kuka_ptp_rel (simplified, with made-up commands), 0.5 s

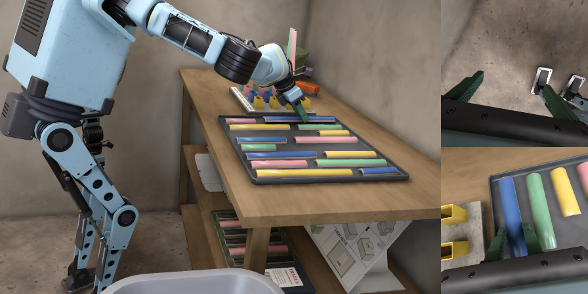R joints 72 61 -66 96 38 -65 66, 577 -447 848, 51 -26 -82, -41 -91 3, 31. L joints 40 28 -115 48 -161 16 -86, 142 321 378, 0 0 -100, 1 -100 0, 110. Torso joints 448. Base. Camera -475 -1332 1287, 58 72 -39, 80 -60 7

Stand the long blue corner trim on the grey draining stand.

R: PTP_REL {A1 14.84, A2 -3.51, A3 -8.12, A4 2.82, A5 0.24, A6 -14.03, A7 -38.96}
R: GRIP(1.1)
L: PTP_REL {A1 0.19, A2 0.36, A3 0.22, A4 0.74, A5 -0.35, A6 0.42, A7 0.10}
SET_torso({t1 -1.0})
